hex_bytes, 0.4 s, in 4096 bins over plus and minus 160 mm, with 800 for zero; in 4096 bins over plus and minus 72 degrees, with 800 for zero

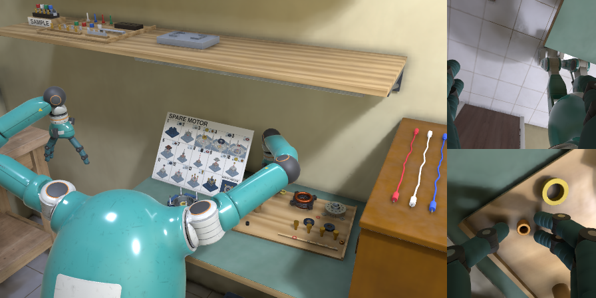R 192 939 1439, 4 100 -4, 61 -5 -79, 27, tips 0 -22 145, 12 21 146, -12 21 146. L -565 720 1312, 0 100 0, 98 0 -22, 126, tips 0 75 145, 12 -74 147, -12 -74 147. Camera 1815, 0 46 89, 100 0 0

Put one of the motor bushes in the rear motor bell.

7FF8007D5800800800DBF8008548068007C48008007CE7FF800800800800800800000800800800800800800800800800
